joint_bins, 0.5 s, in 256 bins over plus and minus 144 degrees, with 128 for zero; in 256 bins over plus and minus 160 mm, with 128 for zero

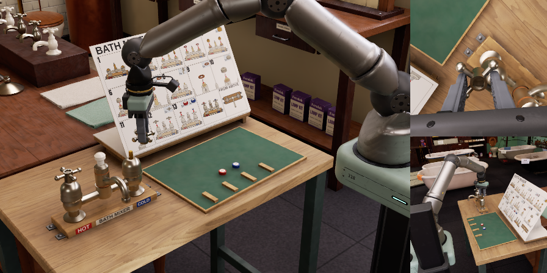R joints 41 45 -6 74 4 61 -3, 490 -436 1005, 0 0 -100, 70 72 0, 30. Torso joints 582. Base. Camera 1186 677 1680, -56 -69 -47, -77 64 -1

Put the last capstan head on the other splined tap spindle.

126 132 128 120 128 132 131 48 128 128 128 128
